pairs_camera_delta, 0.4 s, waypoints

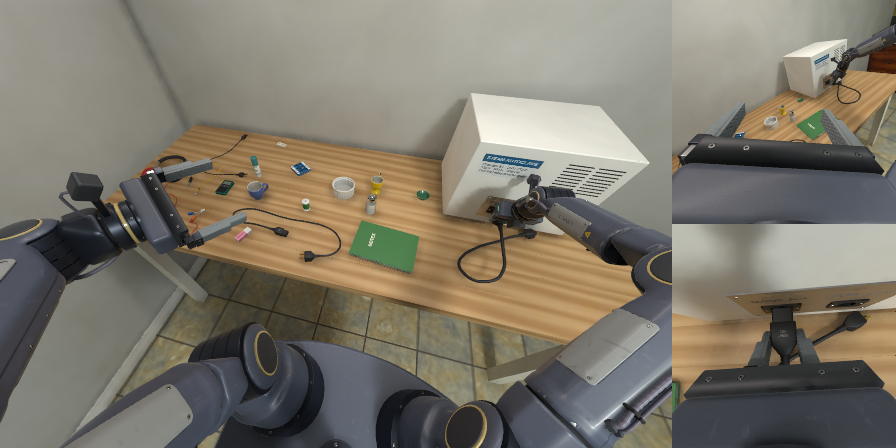R 536 -16 795, 12 17 98, 97 18 -15, 34. L -197 -56 415, 74 -42 52, 59 78 -21, 110. Base. Camera 696, 0 -63 -78

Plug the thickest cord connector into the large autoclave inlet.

R: position x=+1 y=-4 z=+3 rotation rx=+0.0 ry=-0.1 rz=+0.0 grip=-10 | L: position x=+0 y=+0 z=+0 | base forward=+0 left=+0 turn_left=+0.0
